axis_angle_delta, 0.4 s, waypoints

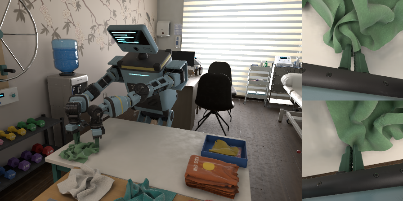R 653 -130 813, 0 3 -100, 99 11 1, 4. L 640 12 813, 1 0 -100, -69 -72 -1, 8. Base. Camera 1487 793 1420, -85 -44 -28, -47 88 2

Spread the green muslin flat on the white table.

right position: 0.0 0.0 -0.2; rotation: 0.42 0.88 -0.23 0.3; gripper: 0.6
left position: 0.0 0.0 -0.2; rotation: -0.30 0.95 0.06 0.5; gripper: 0.6
